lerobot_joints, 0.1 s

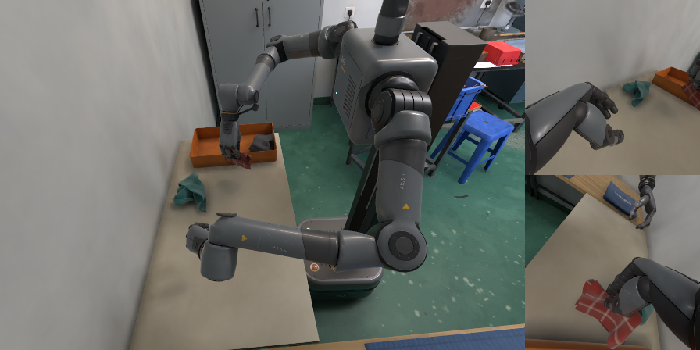R joints 57 53 -68 115 74 -59 -3, 491 -29 143, -6 -16 -98, 25 95 -17, 0, tips 16 36 124, 24 52 125, 6 53 126, -13 48 121. L joints 8 60 -9 96 101 -59 -1, 543 308 139, -20 -62 -76, -96 28 2, 33, tips 17 -22 124, 26 -71 125, 6 -71 125, -15 -72 121. Torso joints 713. Base. Camera 376 719 780, 2 -70 -71, -100 2 -4
{"right_j1.pos": 57.4, "right_j2.pos": 52.9, "right_j3.pos": -67.9, "right_j4.pos": 115.5, "right_j5.pos": 74.5, "right_j6.pos": -58.8, "right_j7.pos": -3.5, "right_grip.pos": 0, "right_thumb_x.pos": 16.4, "right_thumb_y.pos": 35.7, "right_thumb_z.pos": 123.5, "right_index_x.pos": 23.9, "right_index_y.pos": 51.9, "right_index_z.pos": 125.4, "right_middle_x.pos": 5.6, "right_middle_y.pos": 52.8, "right_middle_z.pos": 125.8, "right_ring_x.pos": -12.7, "right_ring_y.pos": 48.4, "right_ring_z.pos": 121.2, "left_j1.pos": 8.4, "left_j2.pos": 60.0, "left_j3.pos": -8.9, "left_j4.pos": 95.8, "left_j5.pos": 101.4, "left_j6.pos": -59.2, "left_j7.pos": -0.7, "left_grip.pos": 34, "left_thumb_x.pos": 16.6, "left_thumb_y.pos": -22.0, "left_thumb_z.pos": 123.5, "left_index_x.pos": 25.7, "left_index_y.pos": -71.4, "left_index_z.pos": 125.0, "left_middle_x.pos": 5.6, "left_middle_y.pos": -71.3, "left_middle_z.pos": 124.7, "left_ring_x.pos": -14.8, "left_ring_y.pos": -72.3, "left_ring_z.pos": 121.3, "t1.pos": 712.8, "forward.pos": 0.0, "left.pos": 0.0, "turn_left.pos": 0.0}

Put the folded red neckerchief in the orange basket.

{"right_j1.pos": 57.9, "right_j2.pos": 57.0, "right_j3.pos": -67.4, "right_j4.pos": 119.4, "right_j5.pos": 71.5, "right_j6.pos": -60.8, "right_j7.pos": 7.9, "right_grip.pos": 0, "right_thumb_x.pos": 21.4, "right_thumb_y.pos": 70.6, "right_thumb_z.pos": 106.8, "right_index_x.pos": 21.9, "right_index_y.pos": 29.8, "right_index_z.pos": 114.8, "right_middle_x.pos": 5.6, "right_middle_y.pos": 39.1, "right_middle_z.pos": 118.6, "right_ring_x.pos": -12.3, "right_ring_y.pos": 47.7, "right_ring_z.pos": 120.9, "left_j1.pos": 8.4, "left_j2.pos": 60.0, "left_j3.pos": -8.9, "left_j4.pos": 95.8, "left_j5.pos": 101.3, "left_j6.pos": -59.1, "left_j7.pos": -0.8, "left_grip.pos": 34, "left_thumb_x.pos": 17.0, "left_thumb_y.pos": -21.0, "left_thumb_z.pos": 123.7, "left_index_x.pos": 25.8, "left_index_y.pos": -71.9, "left_index_z.pos": 125.1, "left_middle_x.pos": 5.6, "left_middle_y.pos": -71.3, "left_middle_z.pos": 124.8, "left_ring_x.pos": -15.1, "left_ring_y.pos": -71.7, "left_ring_z.pos": 121.3, "t1.pos": 713.8, "forward.pos": 0.0, "left.pos": 0.0, "turn_left.pos": 0.0}
